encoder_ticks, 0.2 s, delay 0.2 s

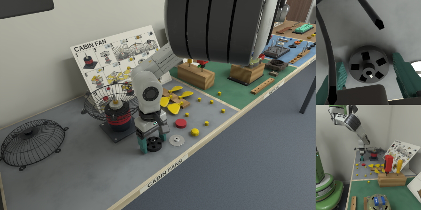R joints 65 85 -131 124 -120 60 -111, 582 -50 17, 0 0 -100, 1 -100 0, 74. Torso joints 516. Base. Camera 175 215 531, 65 -48 -59, -63 -78 -7
2782,3016,558,3457,682,2734,781,74,516,0,0,2048

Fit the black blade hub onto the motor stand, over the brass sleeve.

2782,3014,557,3453,682,2733,781,50,516,0,0,2048
